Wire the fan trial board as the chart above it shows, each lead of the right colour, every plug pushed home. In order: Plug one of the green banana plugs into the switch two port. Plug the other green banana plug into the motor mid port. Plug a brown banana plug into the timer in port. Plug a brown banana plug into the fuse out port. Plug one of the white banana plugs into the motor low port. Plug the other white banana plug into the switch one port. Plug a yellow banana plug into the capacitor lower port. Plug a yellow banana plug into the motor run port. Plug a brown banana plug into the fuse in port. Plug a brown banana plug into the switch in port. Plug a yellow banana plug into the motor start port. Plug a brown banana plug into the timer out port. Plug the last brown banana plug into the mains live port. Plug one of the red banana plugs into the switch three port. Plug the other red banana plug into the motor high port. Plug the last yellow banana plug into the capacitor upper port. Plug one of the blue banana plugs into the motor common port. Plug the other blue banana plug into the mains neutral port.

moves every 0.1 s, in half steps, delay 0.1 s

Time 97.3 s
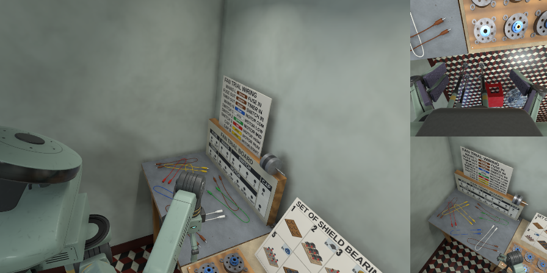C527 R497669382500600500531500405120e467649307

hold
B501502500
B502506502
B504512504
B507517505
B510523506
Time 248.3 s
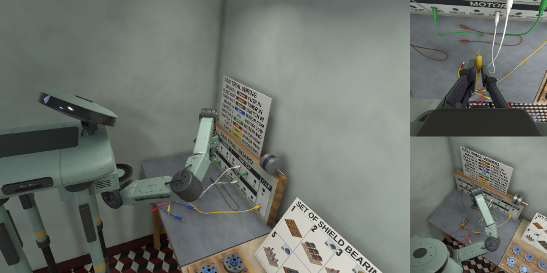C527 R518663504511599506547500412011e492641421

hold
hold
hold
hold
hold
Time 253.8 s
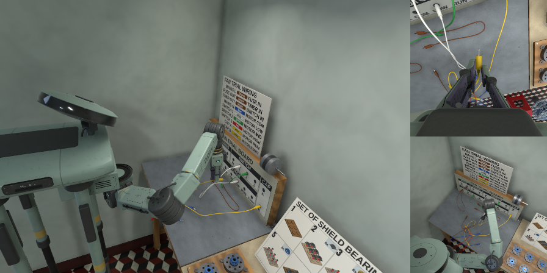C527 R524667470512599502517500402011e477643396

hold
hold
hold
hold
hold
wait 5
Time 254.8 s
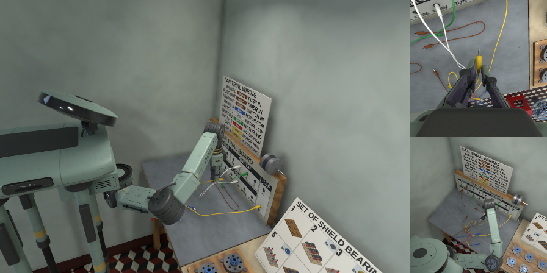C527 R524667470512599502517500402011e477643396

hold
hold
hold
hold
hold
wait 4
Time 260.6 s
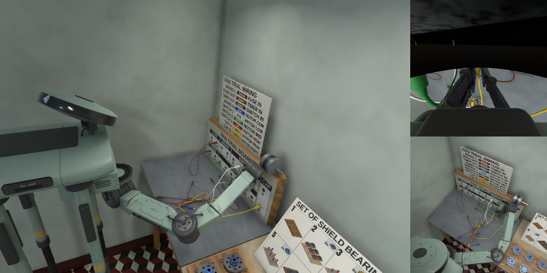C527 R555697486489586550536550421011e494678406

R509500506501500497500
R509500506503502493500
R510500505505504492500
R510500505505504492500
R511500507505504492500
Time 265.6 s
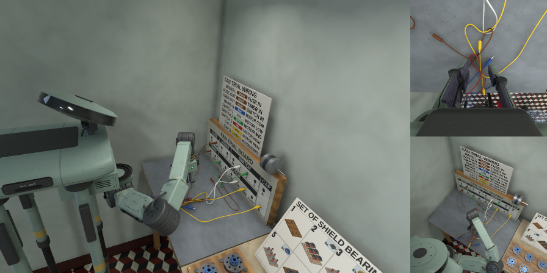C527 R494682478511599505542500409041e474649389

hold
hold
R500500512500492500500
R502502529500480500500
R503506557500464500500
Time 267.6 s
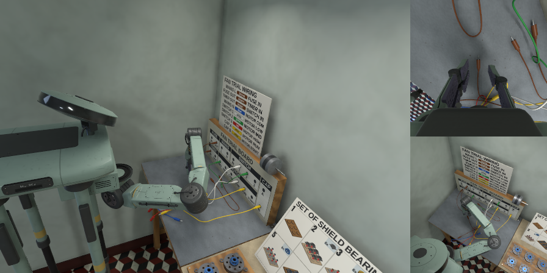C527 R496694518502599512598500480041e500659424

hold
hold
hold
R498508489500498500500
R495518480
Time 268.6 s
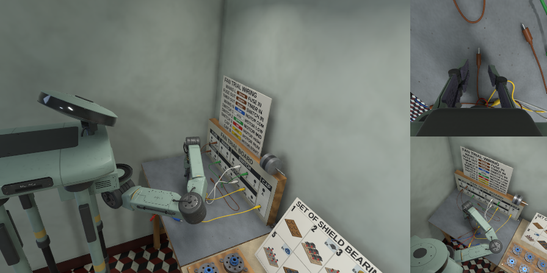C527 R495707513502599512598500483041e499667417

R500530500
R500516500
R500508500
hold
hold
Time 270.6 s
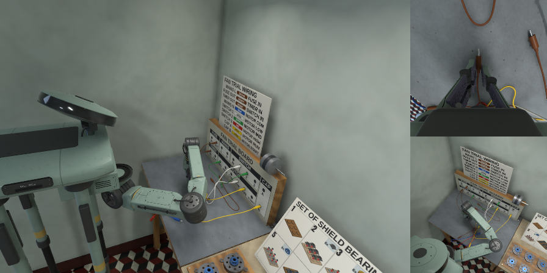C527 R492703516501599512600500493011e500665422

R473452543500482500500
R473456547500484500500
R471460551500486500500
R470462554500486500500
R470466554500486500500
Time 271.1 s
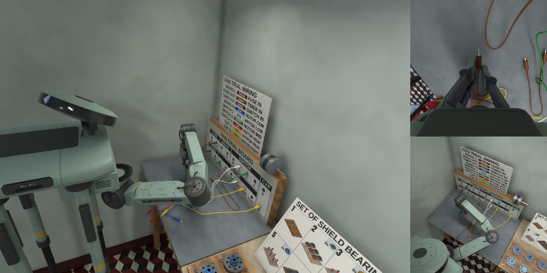C527 R485691529499599512600500508011e503657438

R470468554502488499500
R471472551502488499500
R478478540
R486486527501494502500
R492494514
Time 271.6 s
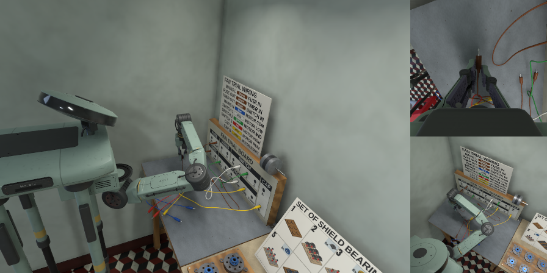C527 R478684541498599512599500517011e502652451

hold
R500500500
hold
hold
hold
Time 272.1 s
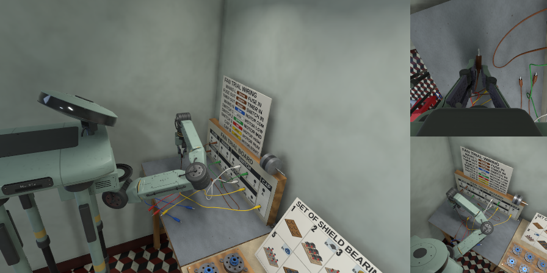C527 R478684541498599512599500517011e502652451

hold
hold
hold
hold
hold
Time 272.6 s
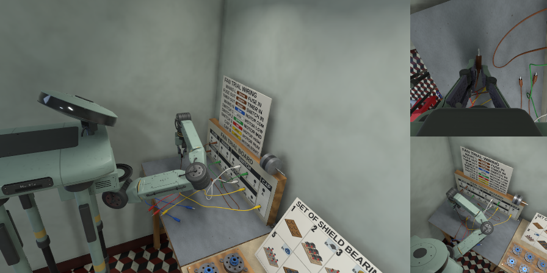C527 R478684541498599512599500517011e502652451

hold
hold
hold
hold
hold
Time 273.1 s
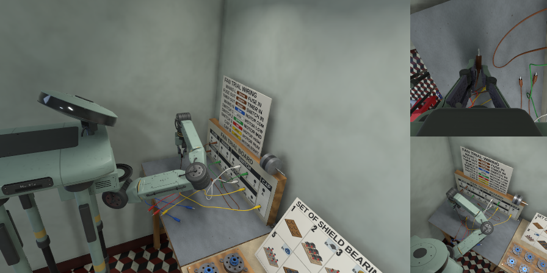C527 R478684541498599512599500517011e502652451

hold
hold
hold
hold
hold
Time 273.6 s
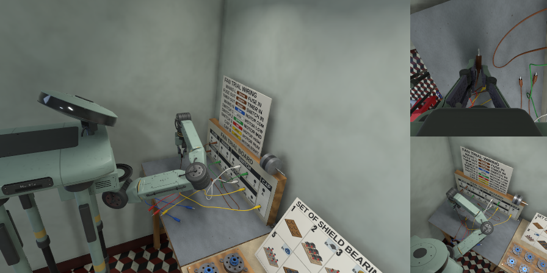C527 R478684541498599512599500517011e502652451

hold
hold
hold
hold
hold
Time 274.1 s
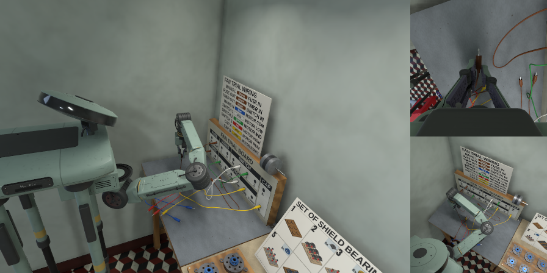C527 R478684541498599512599500517011e502652451

hold
hold
hold
hold
hold
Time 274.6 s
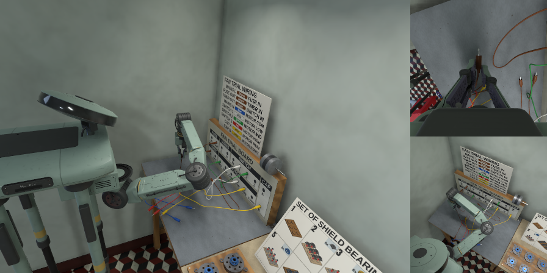C527 R478684541498599512599500517011e502652451

hold
hold
hold
hold
hold
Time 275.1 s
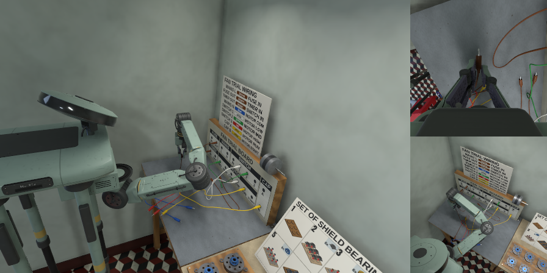C527 R478684541498599512599500517011e502652451

hold
hold
hold
hold
hold
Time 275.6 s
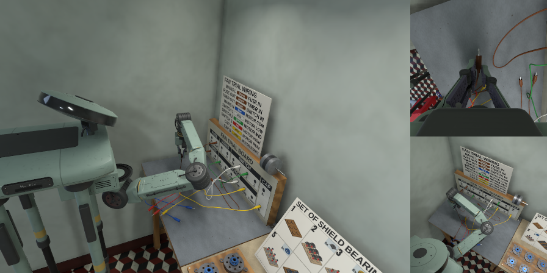C527 R478684541498599512599500517011e502652451

hold
hold
hold
hold
hold
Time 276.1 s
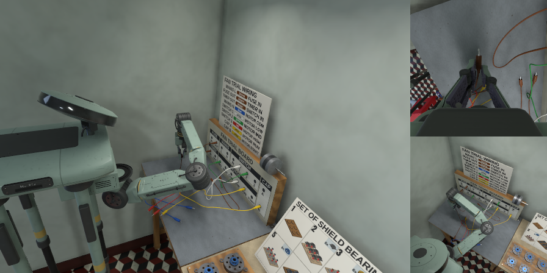C527 R478684541498599512599500517011e502652451

hold
hold
hold
hold
hold
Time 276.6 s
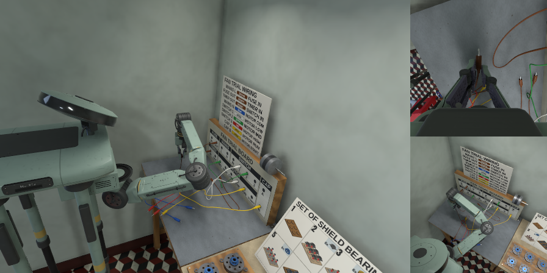C527 R478684541498599512599500517011e502652451

hold
hold
hold
hold
hold
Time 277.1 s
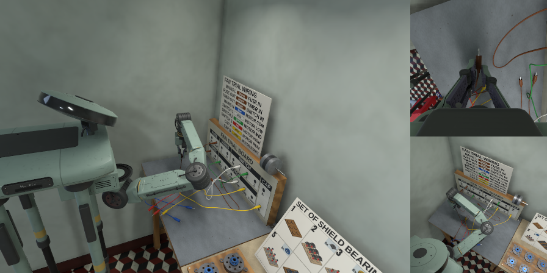C527 R478684541498599512599500517011e502652451

R495490510500502500500
R488480519
R481472530500502500500
R479470534500504500500e487470536
R479468534
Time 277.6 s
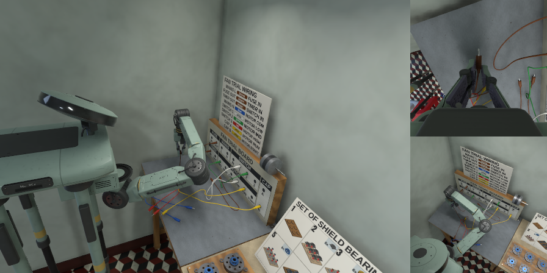C527 R475680546498599512599501516011e501650456

R477466535502504499500
R477466535502504499500
R477466535502504499500
R477466535500504500500
R477466535500504500500
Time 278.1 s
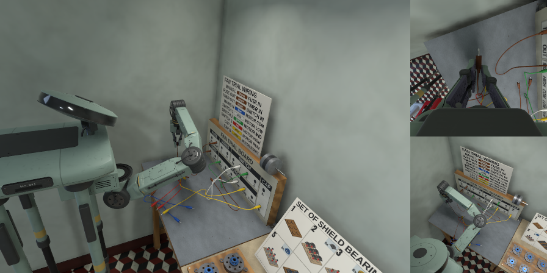C527 R469670556499599512599500511011e496641469

R478466537500504500500e482490547
R481468533502504499500e487502551
R484474527e488500541
R487480520500502500500
R493490511
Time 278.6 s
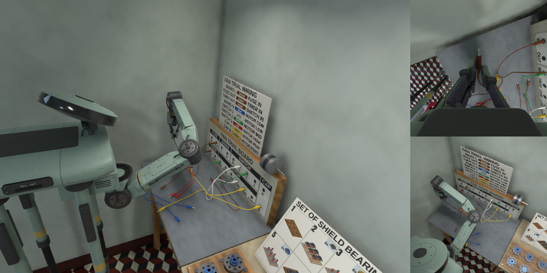C527 R464662564499599512600500509011e493640478

hold
hold
hold
hold
hold
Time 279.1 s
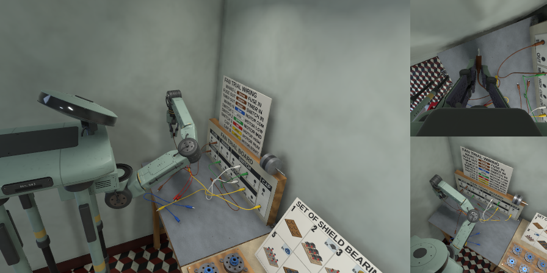C527 R463662565499599512600500508011e492639480

hold
hold
hold
hold
hold
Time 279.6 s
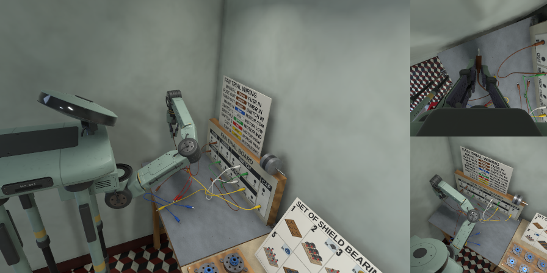C527 R463662565499599512600500508011e492639480

hold
hold
hold
hold
hold
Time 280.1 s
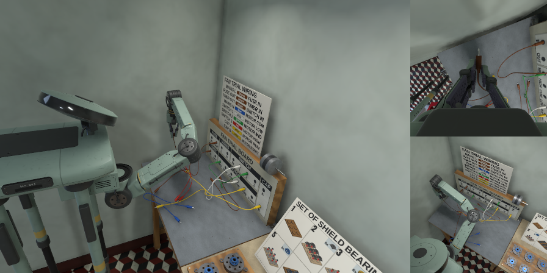C527 R463662565499599512600500508011e492639480

hold
hold
hold
hold
hold
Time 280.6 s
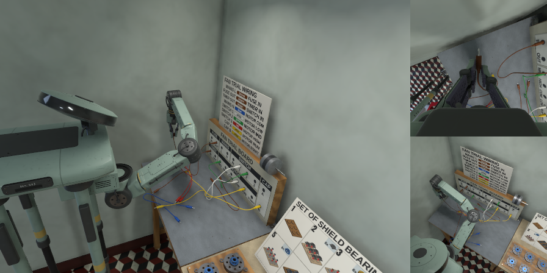C527 R463662565499599512600500508011e492639480

hold
hold
hold
hold
hold
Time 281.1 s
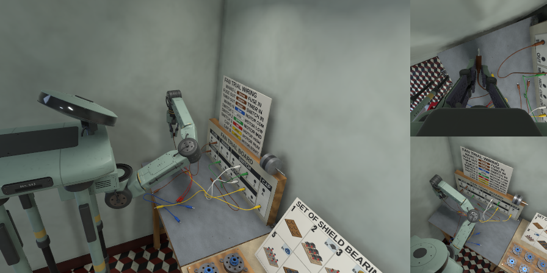C527 R463662565499599512600500508011e492639480

hold
hold
hold
hold
hold
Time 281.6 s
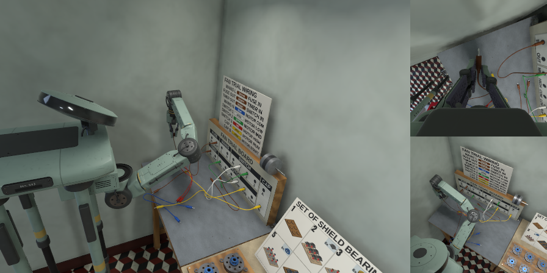C527 R463662565499599512600500508011e492639480

hold
hold
hold
hold
hold
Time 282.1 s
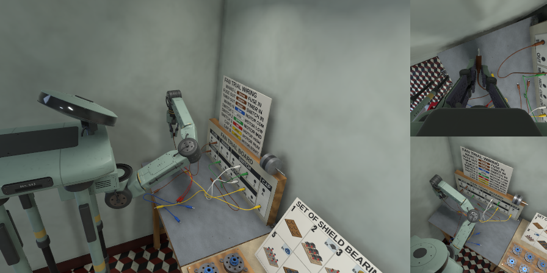C527 R463662565499599512600500508011e492639480

hold
hold
hold
hold
hold
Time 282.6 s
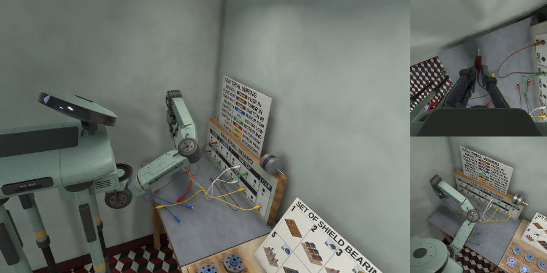C527 R463662565499599512600500508011e492639480

hold
hold
hold
hold
hold
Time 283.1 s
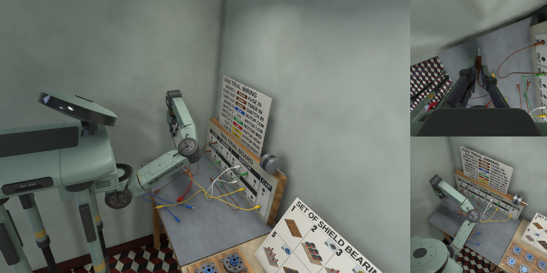C527 R463662565499599512600500508011e492639480

hold
hold
hold
hold
hold
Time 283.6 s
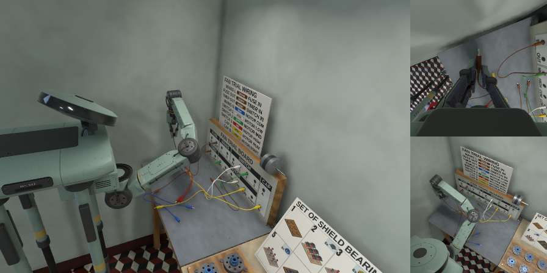C527 R463662565499599512600500508011e492639480

hold
hold
hold
R496486498506502501500
R494470494512506500500
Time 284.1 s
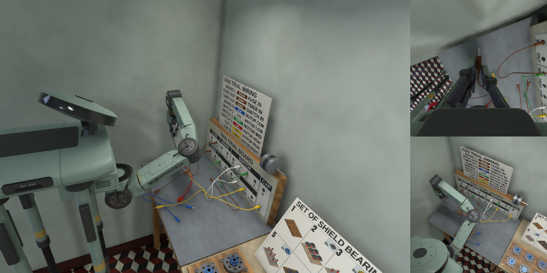C527 R463661565499599514600500508011e492639479

R493454493517508501500
R492448491520508502500
R491446489520508502500
R489444490520508502500
R489444490521508499500e502494480
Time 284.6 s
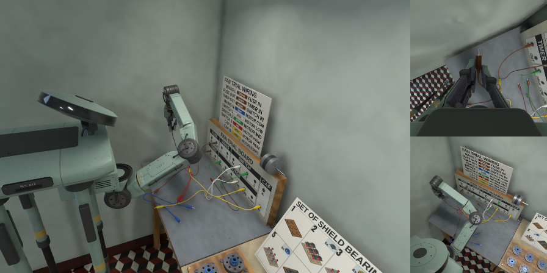C527 R461647562500595531600500500011e492635472

R491444489521510499500e505506490
R491444489522510501500e504502488
R489444490522508501500e500492481
R489446490521508499500
R489446490521510499500
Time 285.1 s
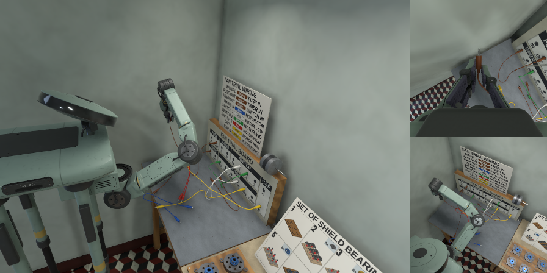C527 R458632559504587549600500492011e492633467

R489446490521510496500
R490446492521508496500
R489446490521508496500
R489446490521508499500
R490446492520510497500e496494498
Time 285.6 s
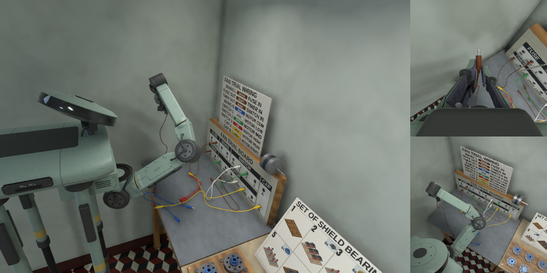C527 R455618557510576564599500484011e490629462

R490448492520508497500e498502513
R491460494517506497500e498500508
R494472494512506497500e496494498
R496484498
hold
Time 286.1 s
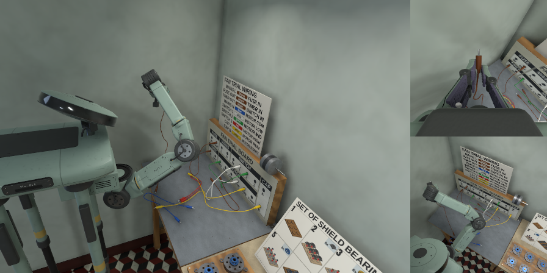C527 R453608555516567572598500478011e490628463

hold
hold
hold
hold
hold
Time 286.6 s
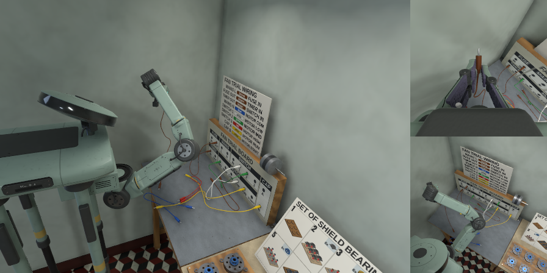C527 R454608555516567572598500478011e490628463

hold
hold
hold
hold
hold
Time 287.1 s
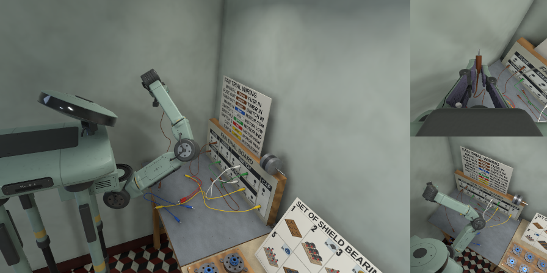C527 R454608555516567572598500478011e490628463

hold
hold
hold
hold
hold
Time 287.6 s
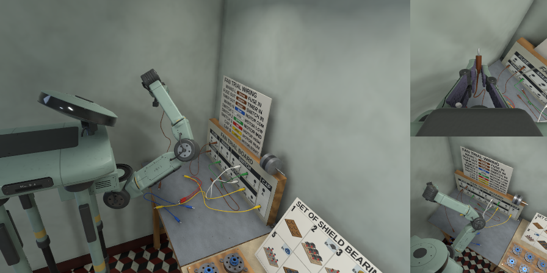C527 R454608555516567572598500478011e490628463

hold
hold
hold
hold
hold
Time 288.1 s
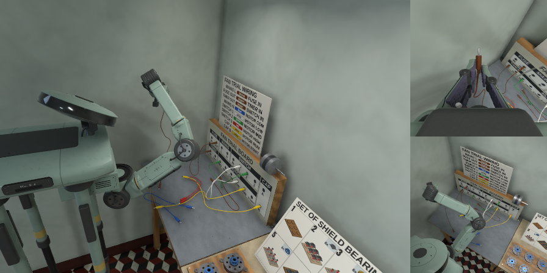C527 R454608555516567572598500478011e490628463

hold
hold
hold
hold
hold
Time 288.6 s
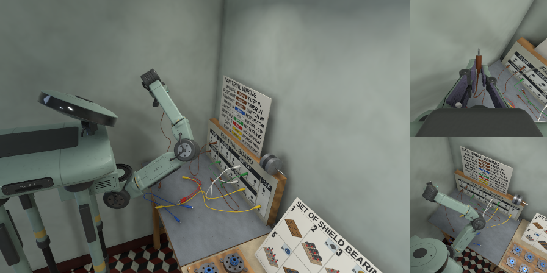C527 R454608555516567572598500478011e490628463

hold
hold
hold
hold
hold
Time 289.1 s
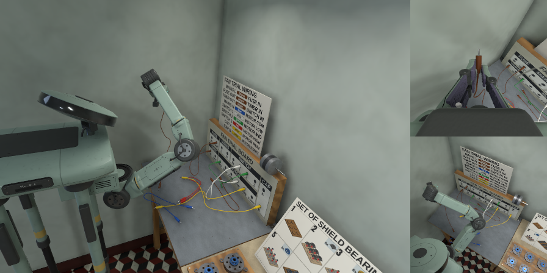C527 R454608555516567572598500478011e490628463

hold
hold
hold
hold
hold
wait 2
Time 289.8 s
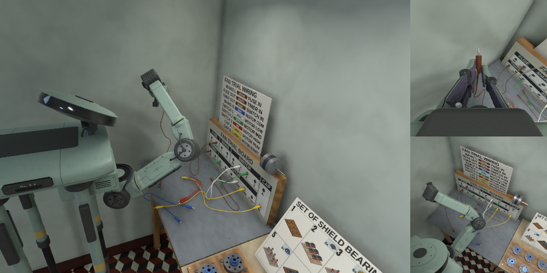C527 R454608555516567572598500478011e490628463

hold
hold
hold
hold
hold
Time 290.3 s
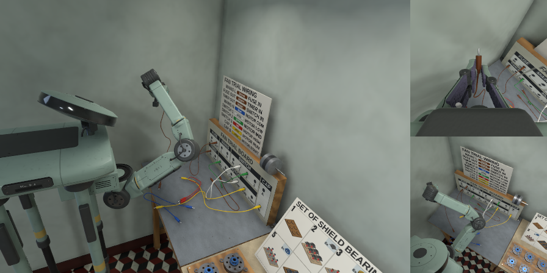C527 R454608555516567572598500478011e490628463

hold
hold
hold
hold
hold
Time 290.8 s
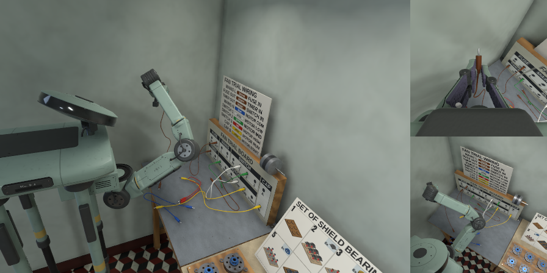C527 R454608555516567572598500478011e490628463

hold
hold
R503486501
R510470505
R534466521502504499500
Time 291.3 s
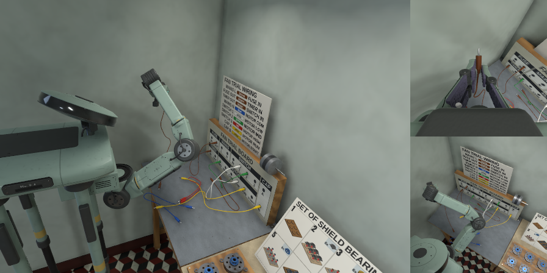C527 R454607555516567572598500478011e489627463

R562472539503510498500
R588494554503514498500e506516532
R598522559500518500500e515534543
R600554558493526504500e512528535
R591576547485534507500e505516523
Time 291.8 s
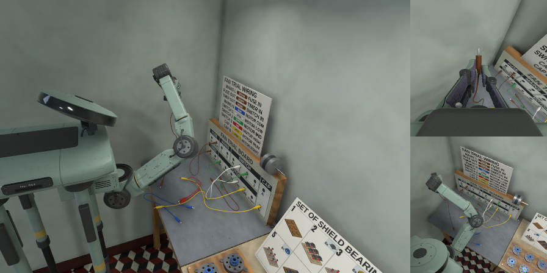C527 R474605568524568570594500467011e489629471

R575594533478540509500e500510526
R565608525472544515500
R557618516469546522500
R549618510468546525500
R545622507470546528500
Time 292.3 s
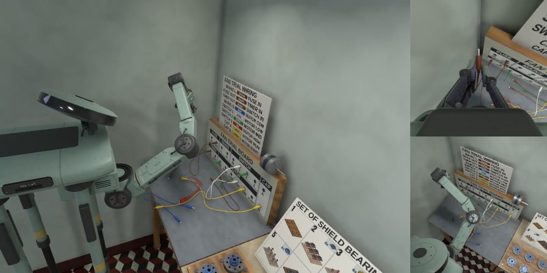C527 R491629575534583544578501438011e488632477

R546620509475544528500
R547614508479540527500
R543604509484532524500
R537590510490524518500
R532572510495516510500
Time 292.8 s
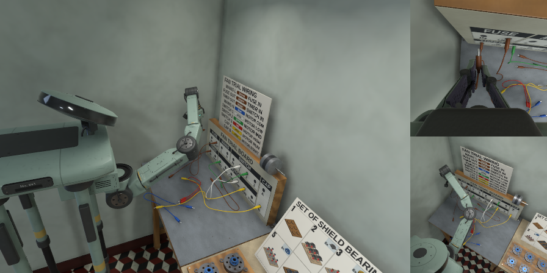C527 R503660577522597512549500413011e489642489

R524548509496508505500
R518530506499504503500
R508514502
hold
hold
